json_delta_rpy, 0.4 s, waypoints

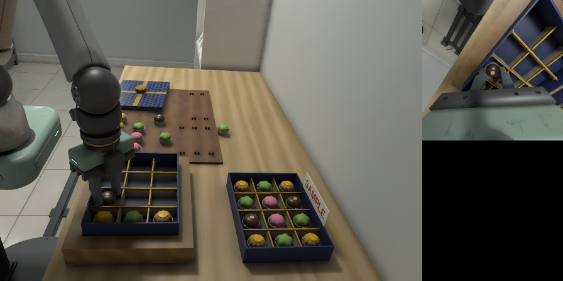R 364 -268 68, 0 0 -100, 70 71 0, 33. Base. Camera 491 -796 528, 12 84 -52, 99 -8 8

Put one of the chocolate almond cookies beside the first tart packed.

{"arm": {"position": {"x": 0.6, "y": 0.2, "z": 5.0}, "rotation": {"roll": 0.0, "pitch": -0.1, "yaw": 0.0}, "grip": 0.33}, "base": {"forward": 0.0, "left": 0.1, "turn_left": 0.0}}
